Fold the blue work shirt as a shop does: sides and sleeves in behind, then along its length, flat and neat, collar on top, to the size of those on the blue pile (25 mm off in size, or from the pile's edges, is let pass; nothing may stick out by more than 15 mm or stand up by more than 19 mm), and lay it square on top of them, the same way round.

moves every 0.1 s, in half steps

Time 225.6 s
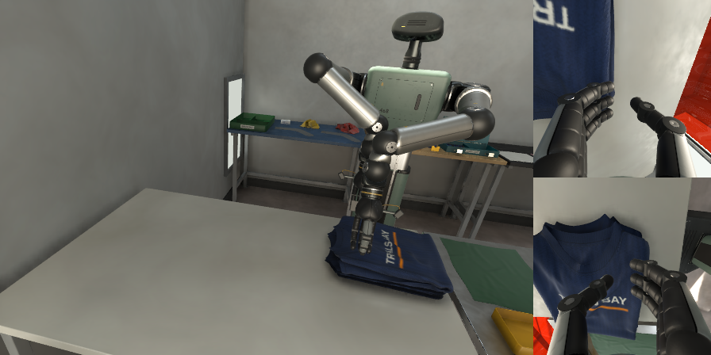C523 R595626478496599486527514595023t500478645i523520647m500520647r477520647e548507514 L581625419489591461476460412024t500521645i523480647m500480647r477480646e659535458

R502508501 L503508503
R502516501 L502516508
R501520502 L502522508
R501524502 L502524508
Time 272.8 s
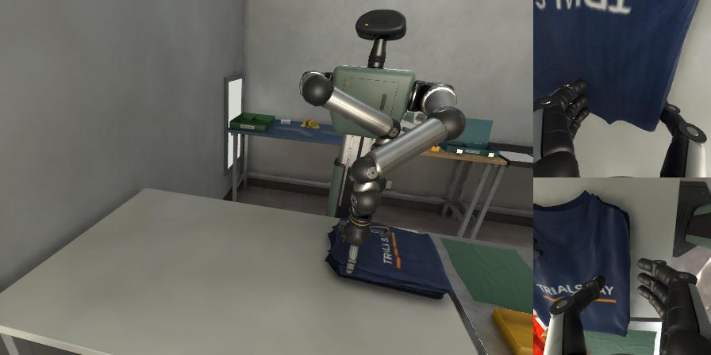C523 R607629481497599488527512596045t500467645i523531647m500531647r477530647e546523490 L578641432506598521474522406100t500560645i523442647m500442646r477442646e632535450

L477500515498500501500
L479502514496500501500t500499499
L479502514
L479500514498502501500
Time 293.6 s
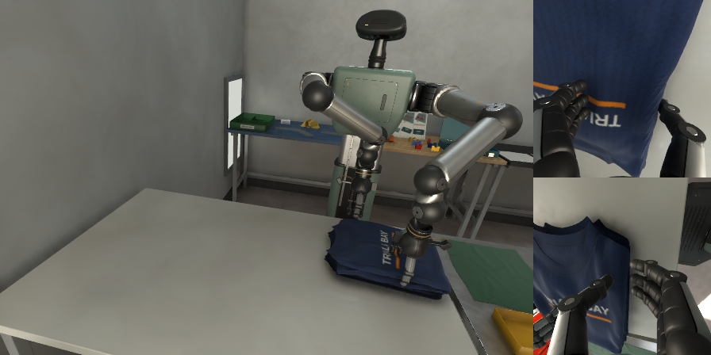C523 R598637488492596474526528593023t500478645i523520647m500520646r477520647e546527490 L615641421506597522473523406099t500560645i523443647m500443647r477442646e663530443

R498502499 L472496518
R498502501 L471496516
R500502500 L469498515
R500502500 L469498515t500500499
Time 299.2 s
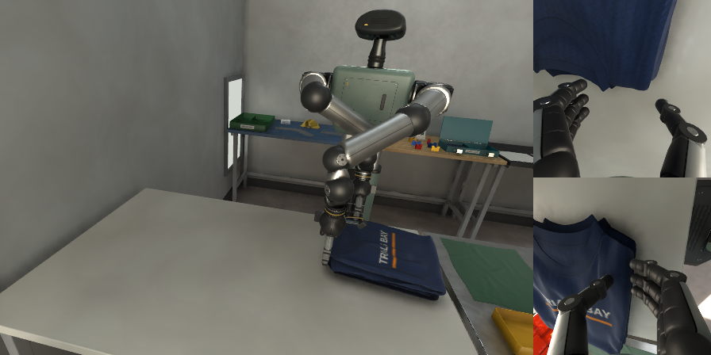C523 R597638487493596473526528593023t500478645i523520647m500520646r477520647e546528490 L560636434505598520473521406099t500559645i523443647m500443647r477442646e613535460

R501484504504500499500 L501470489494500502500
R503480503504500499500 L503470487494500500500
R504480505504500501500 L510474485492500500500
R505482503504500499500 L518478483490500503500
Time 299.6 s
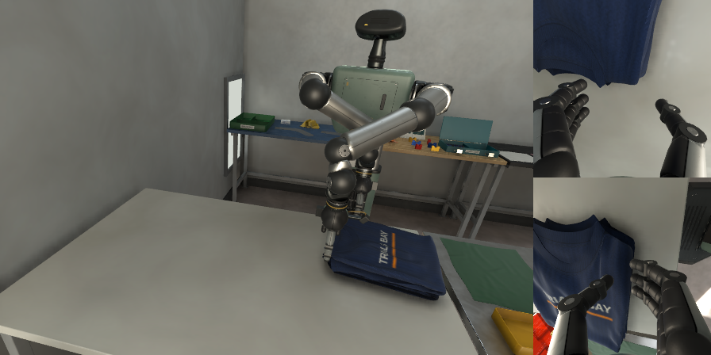C523 R598635487493597476526525593023t500478645i523520647m500520646r477520647e544525490 L561630430505599515473516405099t500559645i523443647m500443647r477442646e616531458

R507484502504500499500 L532480479490498503500
R506484500506500498500 L539482477490500503500
R508486498506500498500 L540484479490500503500
R509488495506500498500 L538488481492500502500
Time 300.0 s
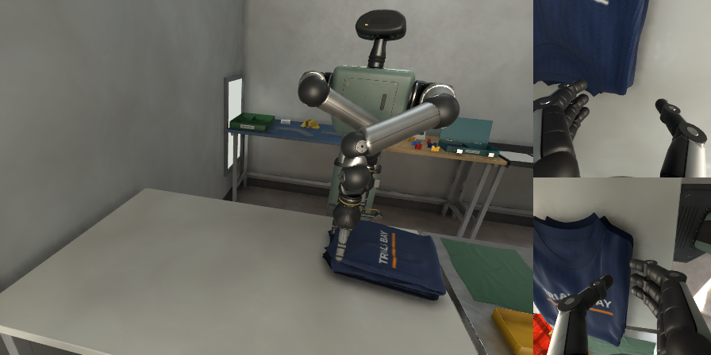C523 R599632487495598480526521594023t500478645i523520647m500520646r477520647e543523491 L568627425503600508473508404099t500559645i523443647m500443647r477442646e627526451

R512488492506500498500 L536490482492500502500
R516488489506500498500 L537490484494500502500
R518490489506500498500 L536492486494500502500e534486489
R520492488506500498500 L534496487494500502500
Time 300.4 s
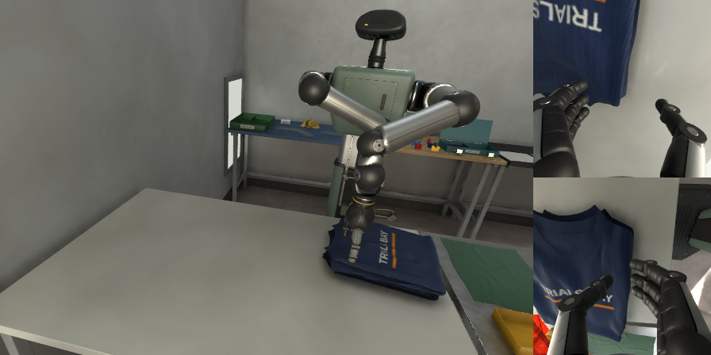C523 R602629484496599484527516595023t500478645i523520647m500520646r477520647e543522490 L576625420501600503473503404099t500559645i523443647m500443647r477442646e637523447

R518494489506500498500 L530496490496500501500
R512496491504500499500 L523496494496500501500
R507496494502500499500 L514498498
R505498496502500499500 L508498500498500501500
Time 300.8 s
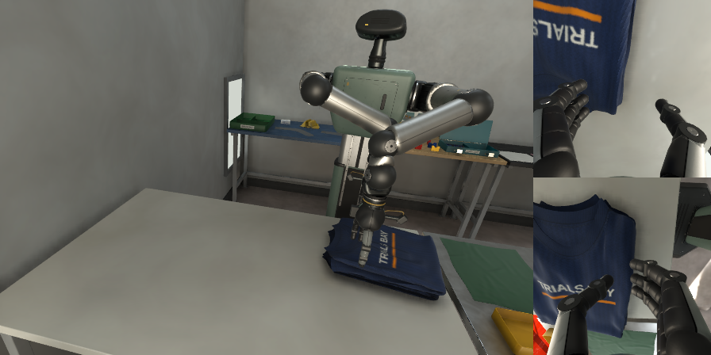C523 R605629482497599488527513596023t500478645i523520647m500520646r477520647e545522490 L581625418500600500473500404099t500559645i523443647m500443647r477442646e643522446

L504498501
R501498502
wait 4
L499498504
hold
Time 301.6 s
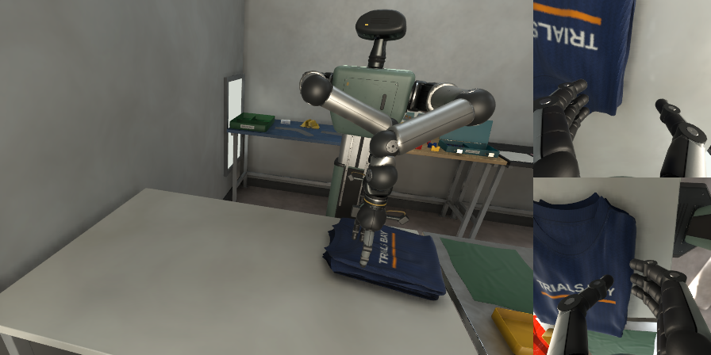C523 R606629481497599488526512596023t500478645i523520647m500520646r477520647e545522490 L582625418500600500473500404099t500559645i523443647m500443647r477442646e644522445

hold
L499498502
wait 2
R494498502500502500500t500497500i500504499m500504500r500503499
R490494501502504499500t500493500i500507499m500507500r500506499 L503498503
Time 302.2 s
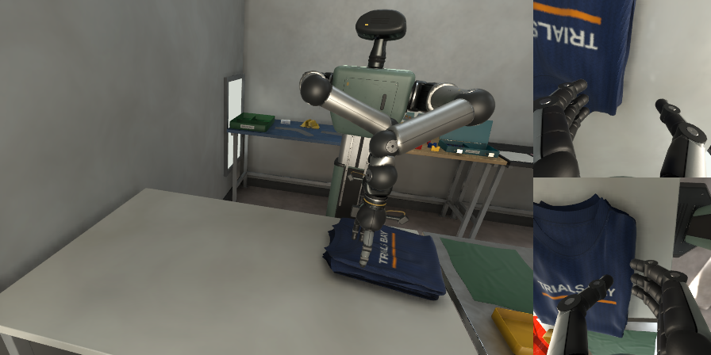C523 R605628481497599489527512595026t500477645i523521647m500521646r477522646e545522490 L582625418500600500473500404099t500559645i523443647m500443647r477442646e644522445

R483490498503506497500t500493500i500508500m500508500r500507500 L504496501
R476488496503508497500 L506496500
R469486492506512498500t500497500 L508496500
R464484489510514497500i500501500 L511494501
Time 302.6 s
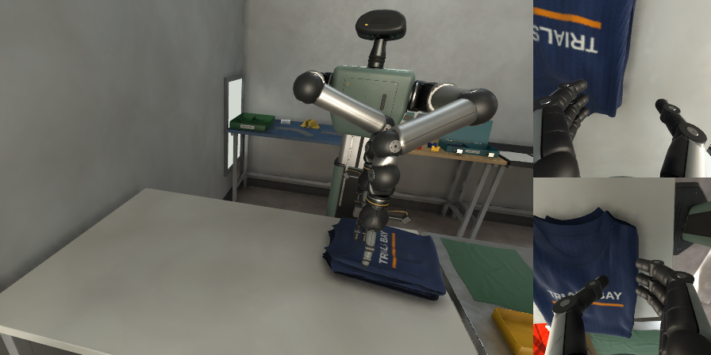C523 R599626479498600493535508593039t500471645i523528647m500528646r477527647e539521491 L583624417500600500473500404099t500559645i523443647m500443647r477442646e645521445

R461484488509516495500 L511494501
R461486486509516495500e454490513 L510496499
R460488484509516495500 L512496499
R462488483507516496500 L513494501
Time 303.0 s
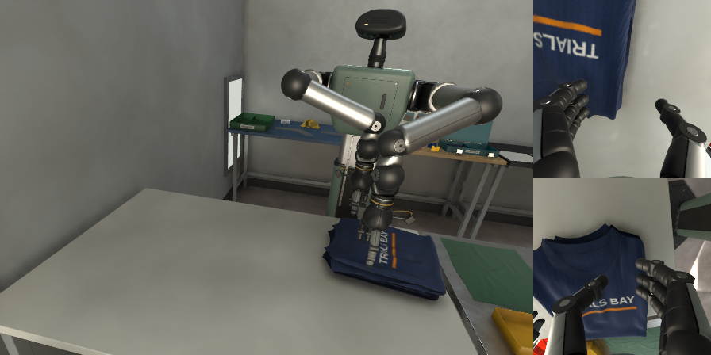C523 R591623476501600500546500589040t500471645i523528647m500528646r477527647e529519494 L586624417500600500473500404099t500559645i523443647m500443647r477442646e648521445

R462490481510516497500 L513494501
R464492481510516497500 L512494499
R465496478509518495500 L512496499
R465498477509518494500 L512496499
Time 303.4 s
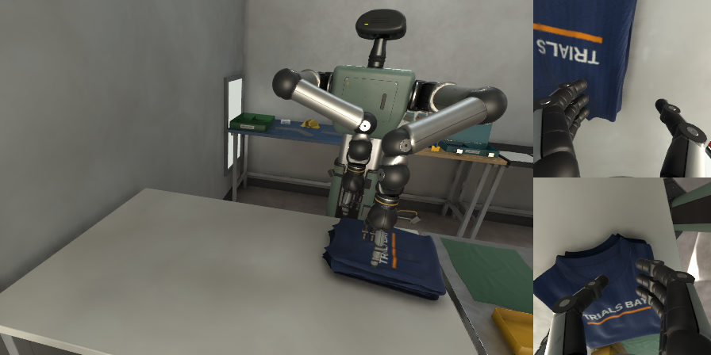C523 R583622471505600507557492582040t500471645i523528647m500528646r477527647e521520497 L588623416500600500473500404099t500559645i523443647m500443647r477442646e650520444

R464500475508520492500 L512494499
R462500473508522492500 L512494499
R462502473508522492500 L513496501
R461502469508522490500 L513496501
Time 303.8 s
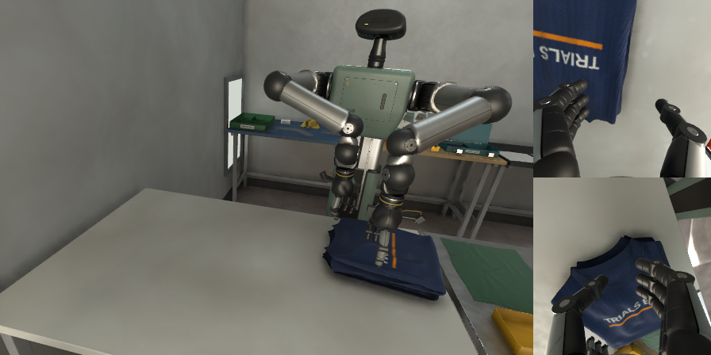C523 R574623465513598512569483571040t500471645i523528647m500528646r477527647e515522500 L591622415500600500473500404099t500559645i523443647m500443647r477442646e653519444

R464502468508522490500 L513496501
R466502466510522491500 L512494499
R470504467510520491500 L512494499
R475506468508522492500 L512496499
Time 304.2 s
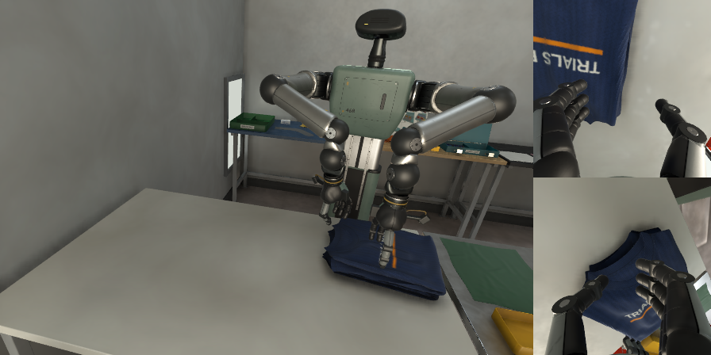C523 R567624457522596515577473557040t500471645i523528647m500528646r477527647e511525502 L594622414500600500473500404099t500559645i523443647m500443647r477442646e655519444

R481506468508522492500 L513496501
R485504469508520490500 L513494501
R488506470506518490500 L512494499
R490508470504516491500 L512496499
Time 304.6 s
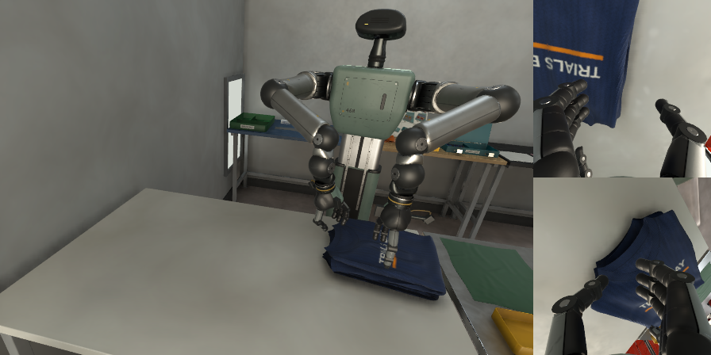C523 R563626450531593517583464544040t500471645i523528647m500528646r477527647e512529502 L596621414500600500473500404099t500559645i523443647m500443647r477442646e658518443

R492512471504516491500 L512496499
R492514471504516491500 L512494499
R493516473502516491500 L512494499
R493518475502516491500 L513496501
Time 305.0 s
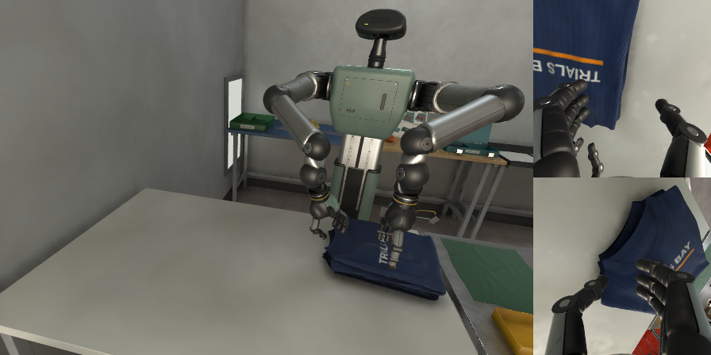C523 R561629443540591514585458532040t500471645i523528647m500528646r477527647e515533500 L599620413500600500473500404099t500559645i523443647m500443647r477442646e660518443

R493518475504516491500 L513496501
R496518476504514491500 L513496501
R496516478502512493500 L510496499
R496514485501510496500 L508496500
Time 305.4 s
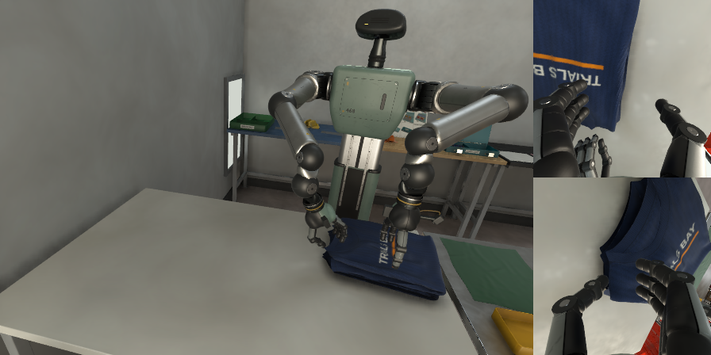C523 R560633438546588513585452523040t500471645i523528647m500528646r477527647e519538499 L601620412500600500473500404099t500559645i523443647m500443647r477442646e662517443

R498508492501508496500
R499504498 L503496503
R500500500499502498500
hold
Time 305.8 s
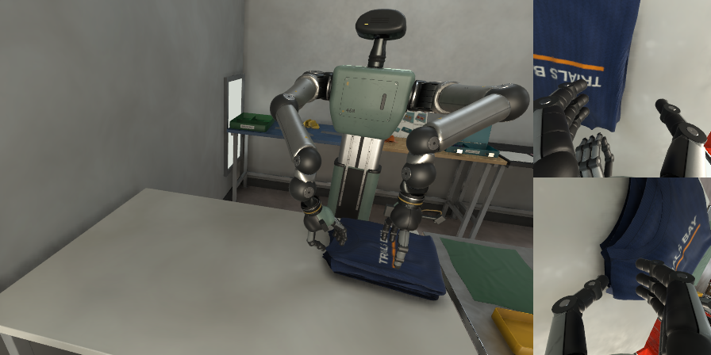C523 R560634436549587511584450520040t500471645i523528647m500528646r477527647e521540498 L602619412500600500473500404099t500559645i523443647m500443647r477442646e663517443

hold
L501500502
hold
hold
R500498506
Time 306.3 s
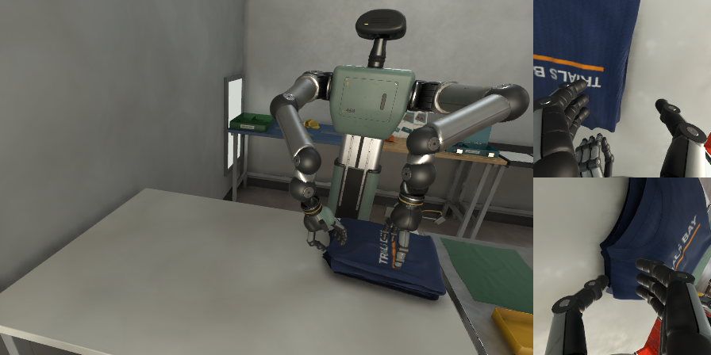C523 R560634436549587511584450520040t500471645i523528647m500528646r477527647e521540498 L602620412500600500473500404099t500559645i523443647m500443647r477442646e663517443

hold
hold
hold
R502500506
R502502506
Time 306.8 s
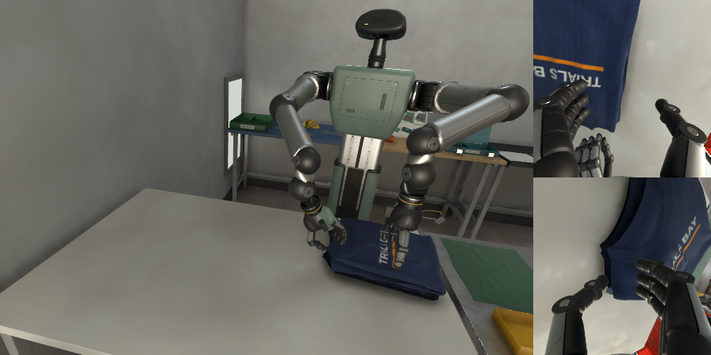C523 R560635436549587511584450520040t500471645i523528647m500528646r477527647e520540498 L602620412500600500473500404099t500559645i523443647m500443647r477442646e663517443

R502506506500502500500
R502510506
R502512508500502500500
R504514507500504500500
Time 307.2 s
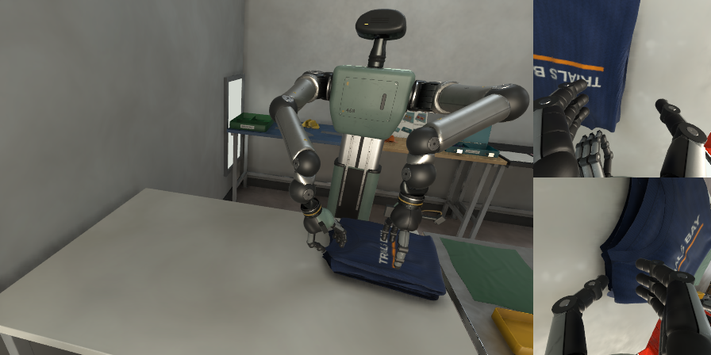C523 R560637437549587511584450519040t500471645i523528647m500528646r477527647e520542499 L602620412500600500473500404099t500559645i523443647m500443647r477442646e663517443

R506514507500504500500
R506514509
R506512507500502500500
R505510505
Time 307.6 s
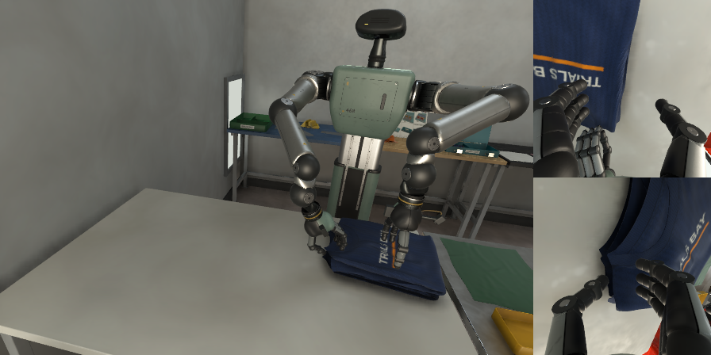C523 R561640438549587510585450517040t500471645i523528647m500528646r477527647e520544499 L602620412500600500473500404099t500559645i523443647m500443647r477442646e663517443

R507506504
R510502506
R510500508
R510500508
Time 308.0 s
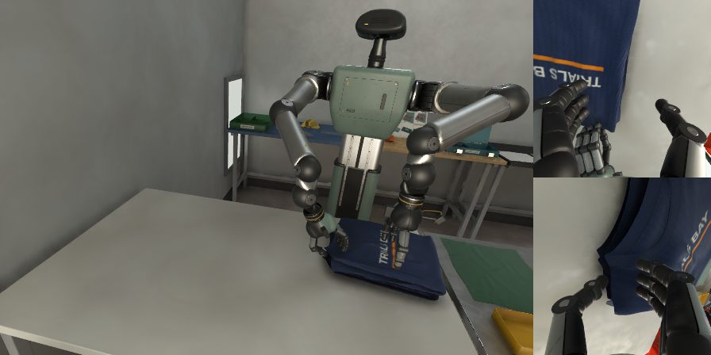C523 R563641438549587510585450517040t500470645i523528647m500528646r477527647e520545499 L602620412500600500473500404099t500559645i523443647m500443647r477442646e663517443

R515500508
R517500508
R514500506
R512498507
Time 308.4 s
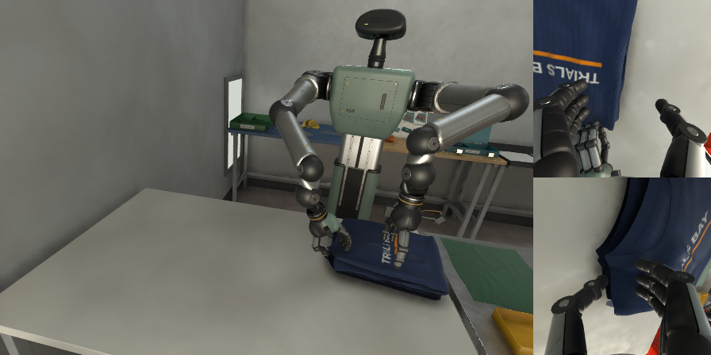C523 R566641438549587510585450517040t500470645i523528647m500528646r477527647e521545499 L602620412500600500473500404099t500559645i523443647m500443647r477442646e663517443

R512498507
R510498506
Rt500501500
R504498505
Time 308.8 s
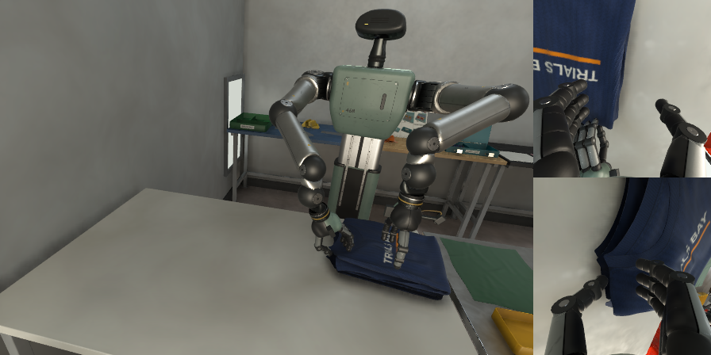C523 R567641439549587510585450517040t500470645i523528647m500528646r477527647e521545499 L602620412500600500473500404099t500559645i523443647m500443647r477442646e663517443

hold
hold
hold
hold
Rt500502500
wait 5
R501496504
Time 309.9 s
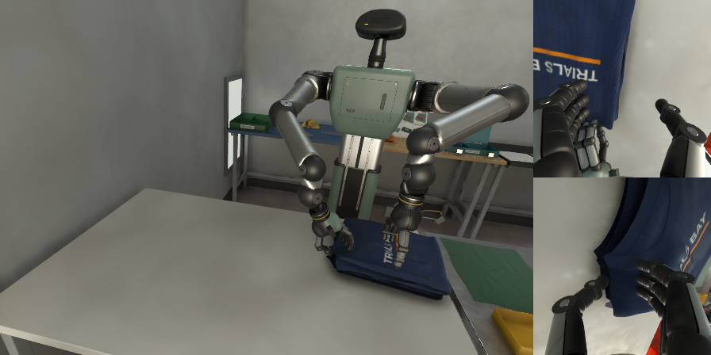C523 R567641439549587510585450517039t500471645i523528647m500528646r477527647e520545499 L602620412500600500473500404099t500559645i523443647m500443647r477442646e663517443

R499494504498500501500
R497494505
R495492504498500499500t500499500
R494492502498500499500
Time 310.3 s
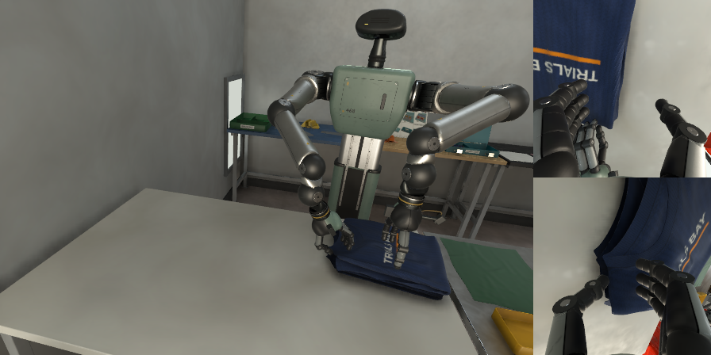C523 R567640439549587509585450518039t500471645i523528647m500528646r477527647e519545500 L602620412500600500473500404099t500559645i523443647m500443647r477442646e663517443

R494492502493504498500
R494494500487510499500
R492496494485512498500e458508528
R493496489484514496500e463506525
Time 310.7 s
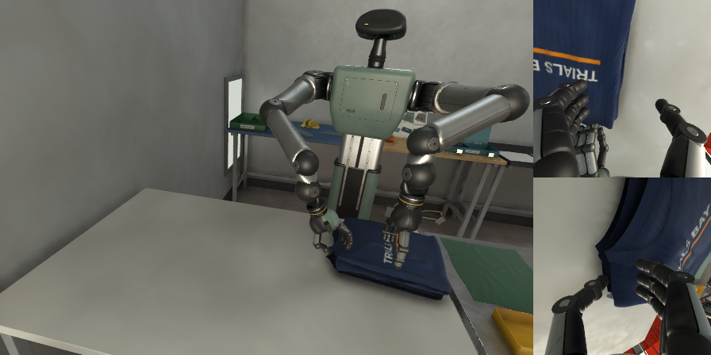C523 R566639438550587499585451516040t500471645i523528647m500528646r477527647e511546505 L602620412500600500473500404099t500559645i523443647m500443647r477442646e663517443

R495496489485512498500e471510522
R499498488485512500500e478514518
R501502489487510499500
R504500491489508497500
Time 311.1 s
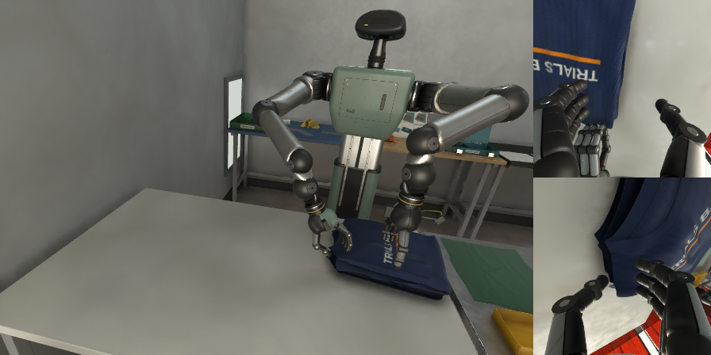C523 R565639434550585486586452514040t500471645i523528647m500528646r477527647e505548510 L602620412500600500473500404099t500559645i523443647m500443647r477442646e663518443

R504500493491508498500
R508500498494506500500
R510500499
R511500501
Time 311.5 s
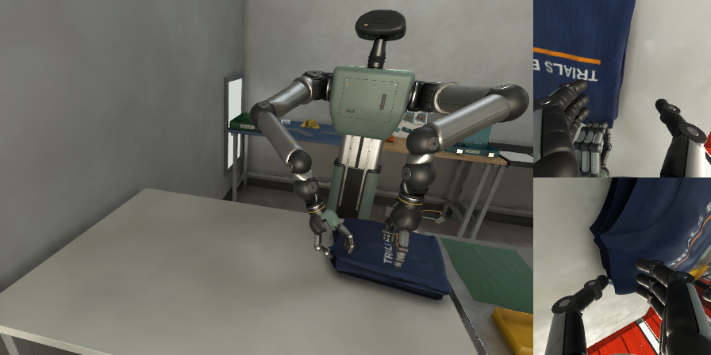C523 R566640433550584480587452512040t500471645i523528647m500528646r477527647e503550511 L602620412500600500473500404099t500559645i523443647m500443647r477442646e663518443

R513500503498500501500
R513500503
R511498503
R511496503
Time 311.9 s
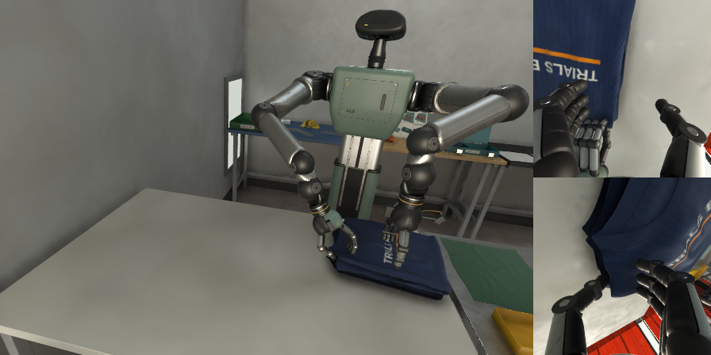C523 R569640433550584479587452513040t500471645i523528647m500528646r477527647e504551511 L602620412500600500473500404099t500559645i523443647m500443647r477442646e663518443

R511496503
R507498502
R505498503
hold
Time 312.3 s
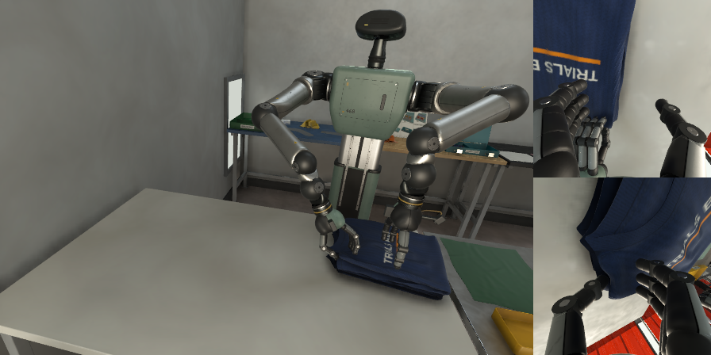C523 R571640433550584479587452513040t500470645i523528647m500528646r477527647e505551511 L602620412500600500473500404099t500559645i523443647m500443647r477442646e663518443

hold
R501498502
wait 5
R500498500
hold
hold
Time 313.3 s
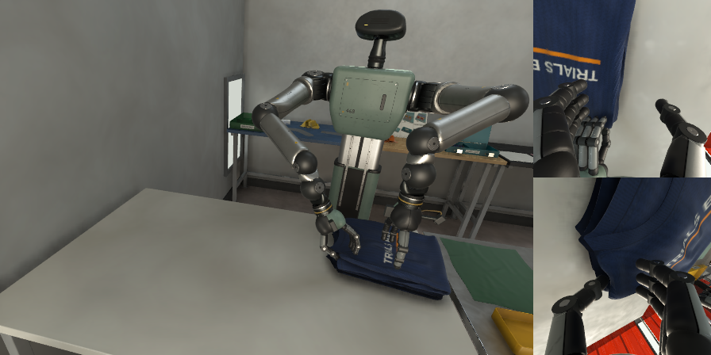C523 R571640432550584479587452513040t500470645i523528647m500528646r477527647e505551510 L602620412500600500473500404099t500559645i523443647m500443647r477442646e663518443

hold
Rt500504500i500496500m500497500r500497500
Rt500505500i500495500m500495500r500495500
Rt500505500i500495500r500495500
Rt500505500i500495500m500496500r500495500
Rt500505500i500495500m500496500r500495500
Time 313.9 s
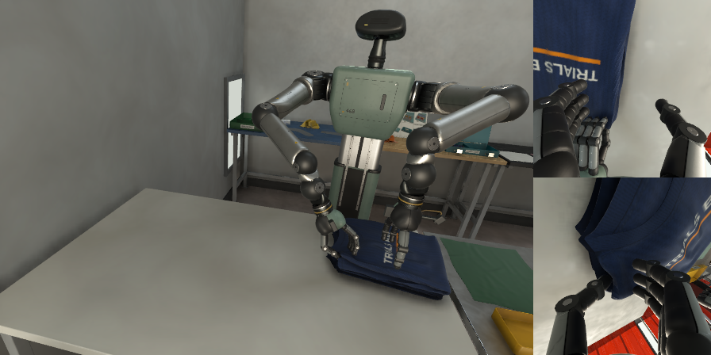C523 R571640432550584479587452513030t500475645i523523647m500524646r477522647e505551510 L602620412500600500473500404099t500559645i523443647m500443647r477442646e663518443

Rt500505500i500495500m500496500r500495500
Rt500505500i500495500m500496500r500495500
Rt500505500i500495500m500496500r500495500
Rt500505500i500495500m500496500r500495500
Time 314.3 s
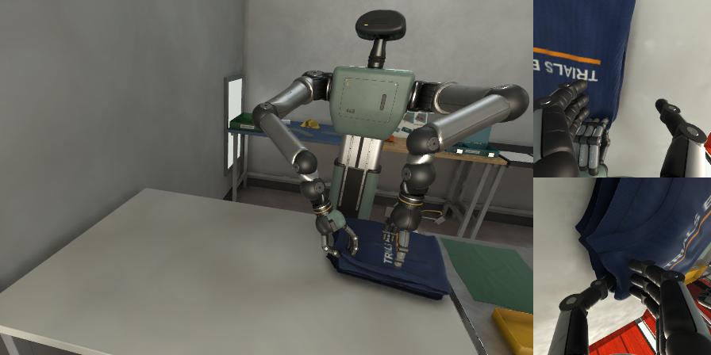C523 R571640432550584479587452513020t500481645i523517647m500519646r477517647e505551510 L602620412500600500473500404099t500559645i523443647m500443647r477442646e663518443

Rt500505500i500495500m500496500r500495500
Rt500505500i500495500m500496500r500495500
Rt500505500i500495500m500496500r500495500
Rt500505500i500495500m500496500r500495500
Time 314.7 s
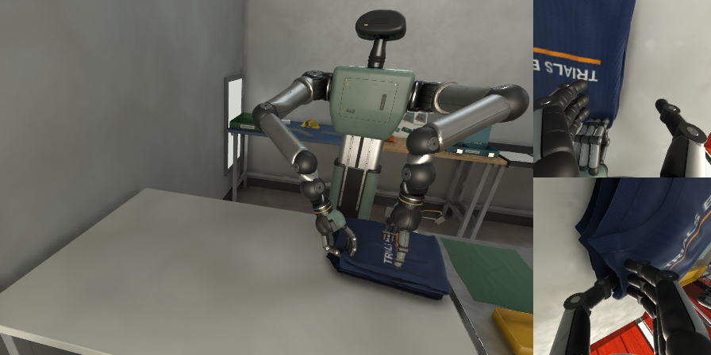C523 R571640432550584479587452513010t500486645i523511647m500514646r477511647e505551510 L602620412500600500473500404099t500559645i523443647m500443647r477442646e663518443

Rt500505500i500495500m500496500r500494500
Rt500506500i500494500m500495500r500494500
Rt500506500i500494500m500495500r500494500
Rt500507499i500494499m500494499r500493499
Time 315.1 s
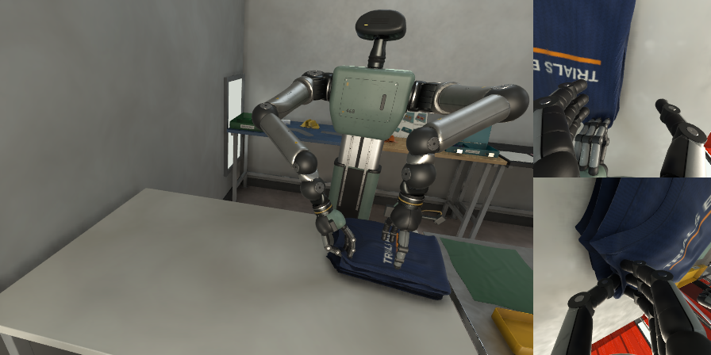C523 R571640432550584479587452513005t500489646i523506647m500512647r477507648e505551510 L602620412500600500473500404099t500559645i523443647m500443647r477442646e663518443

Rt500502499i500494499m500493499r500493499
Rm500492499
Rt500510496i500496498m500495498r500495497
Rt500521491i500491496m500491496r500491495
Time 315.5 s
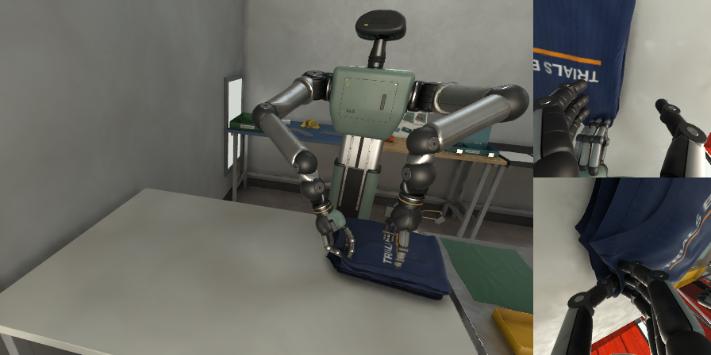C523 R571640432550584479587452513004t500487647i523503647m500510648r477503648e505551510 L602620412500600500473500404099t500559645i523443647m500443647r477442646e663518443

Rt500529485i500487493m500486493r500487493
Rt500528483i500487493m500484492r500487493
R499498502t500526484i500488493
R497496503
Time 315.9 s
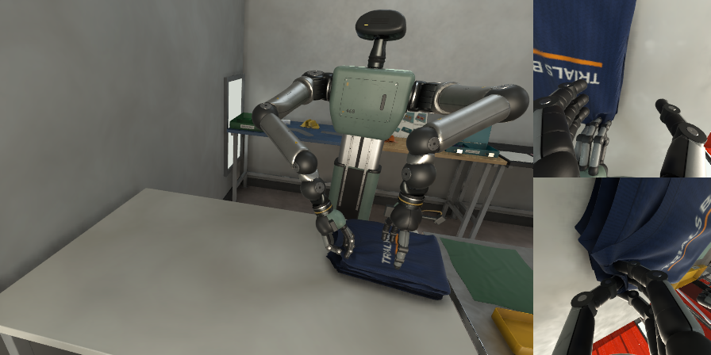C523 R571640432550584479587452513001t500494645i523498644m500513648r477496644e505551510 L602620412500600500473500404099t500559645i523443647m500443647r477442646e663518443

hold
R497496503t500523486
Ri500493497r500494497
R496498501
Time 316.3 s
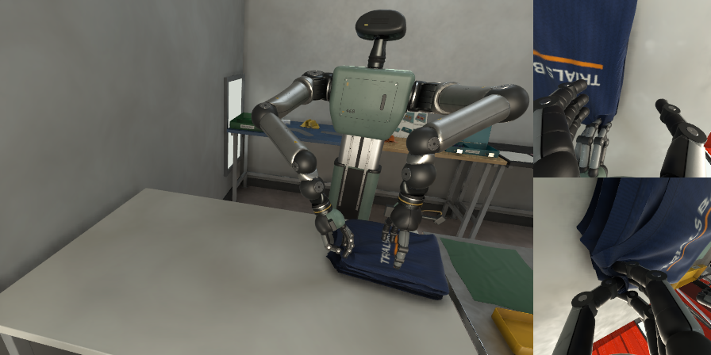C523 R571639432550584479587452513001t500495644i523497644m500514648r477495643e505551511 L602620412500600500473500404099t500559645i523443647m500443647r477442646e663518443

hold
R496498501i500493496
hold
R497500503
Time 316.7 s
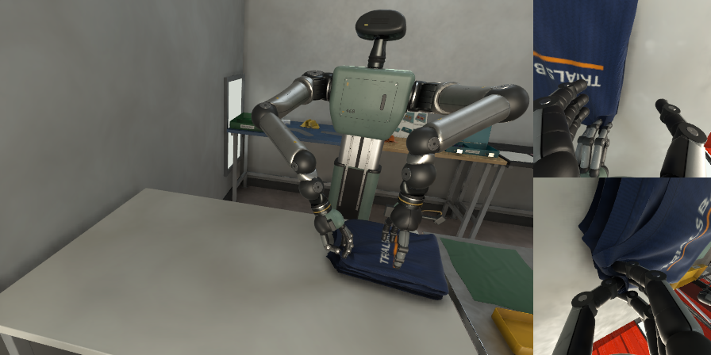C523 R570639432550584479587452513001t500495644i523496644m500514648r477495643e505550511 L602620412500600500473500404099t500559645i523443647m500443647r477442646e663518443

R497500503
R497500503
R499500502
R499500502
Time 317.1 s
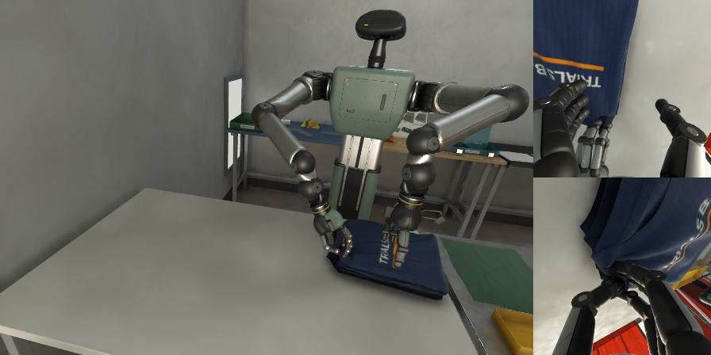C523 R570640432550584479587452513001t500495644i523496644m500514648r477495643e505551511 L602620412500600500473500404099t500559645i523443647m500443647r477442646e663518443

R499500502
hold
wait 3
R500498500
R499498498
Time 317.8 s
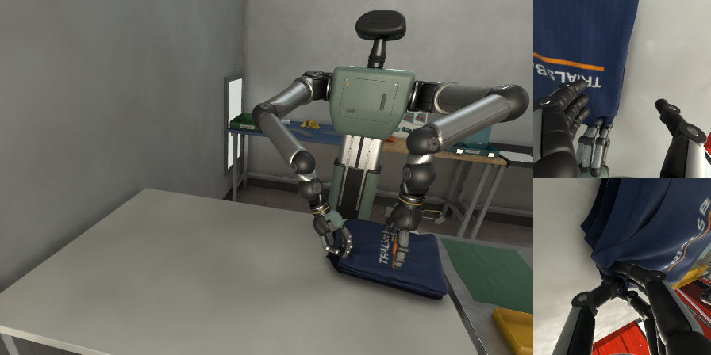C523 R569640432550584479587452513001t500495644i523496644m500514648r477495643e505551511 L602620412500600500473500404099t500559645i523443647m500443647r477442646e663518443

R499498498
R499498498
R499498498
hold
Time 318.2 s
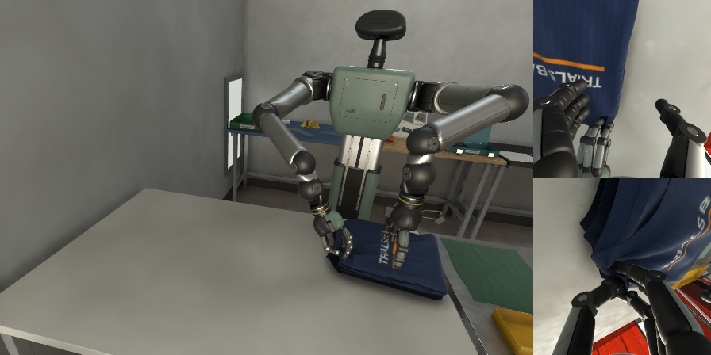C523 R569640431550584479587452513001t500495644i523496644m500514648r477494643e505551510 L602620412500600500473500404099t500559645i523443647m500443647r477442646e663518443

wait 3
Rt500519488i500497497m500484493r500498498
Rt500502496i500512502m500496497r500513502
Rt500481500i500525503m500511499r500529504
Rt500477501i500529503m500515499r500533503
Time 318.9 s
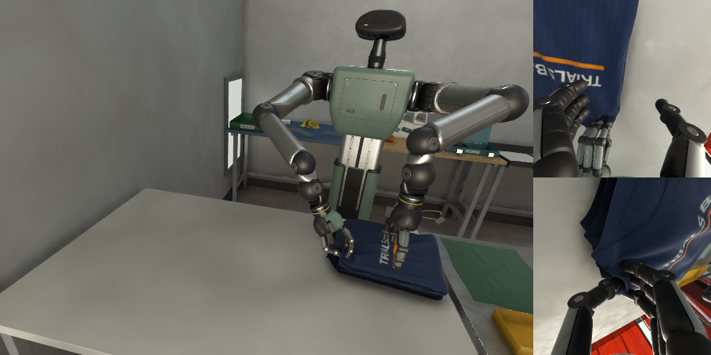C523 R569640431550584479587452513012t500488644i523511646m500519647r477512646e505551510 L602620412500600500473500404099t500559645i523443647m500443647r477442646e663518443

Rt500472501i500524501m500517499r500527501
Rt500483501m500509500r500514500
Rt500492500m500503500r500505500
hold
hold
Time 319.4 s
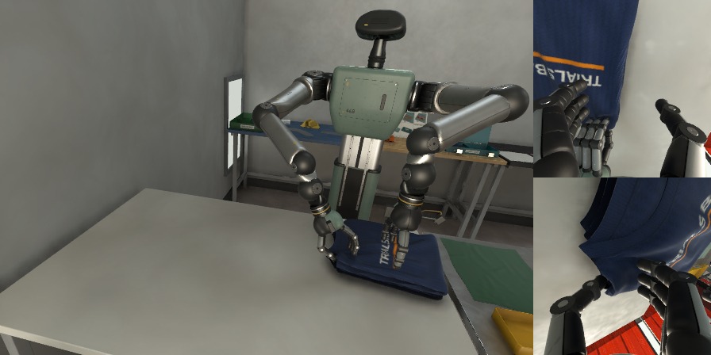C523 R569640431550584479587452513044t500468645i523530646m500530646r477530646e505551510 L602620412500600500473500404099t500559645i523443647m500443647r477442646e663518443

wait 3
R501496502
hold
R501494502
hold
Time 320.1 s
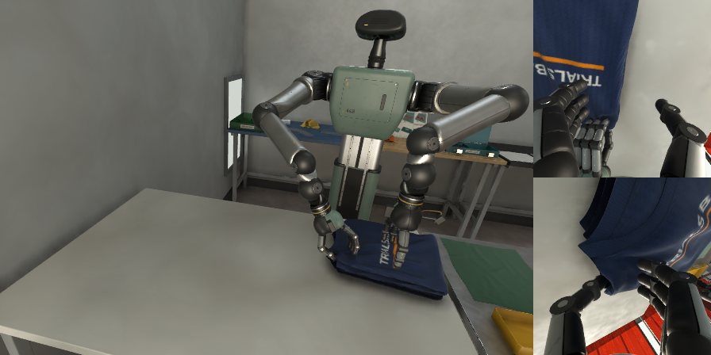C523 R569639431550584479587452513044t500468645i523530646m500530646r477530646e505550510 L602620412500600500473500404099t500559645i523443647m500443647r477442646e663518443

R499494502
R499494502
R497492503
R497492503
